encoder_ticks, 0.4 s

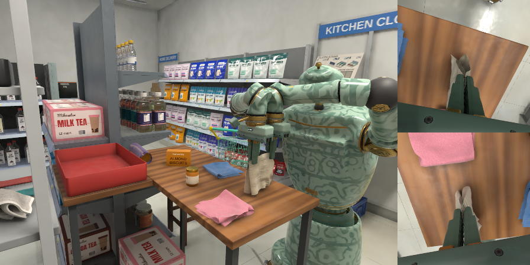R joints 131 -1 -90 59 -117 123 13, 612 24 126, 0 -1 -100, 8 -100 1, 4. L joints 147 14 -105 94 154 -101 108, 517 21 127, 1 0 -100, -5 100 0, 3. Torso joints 107. Base. Camera 1204 545 374, -57 -80 -20, -82 58 2
3537,2039,1019,2720,722,3451,2201,4,3721,2208,857,3122,3802,903,3278,3,107,0,0,2048

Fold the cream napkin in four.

3533,2070,1042,2755,708,3480,2368,1,3703,2248,904,3166,3775,873,3159,0,107,0,0,2048
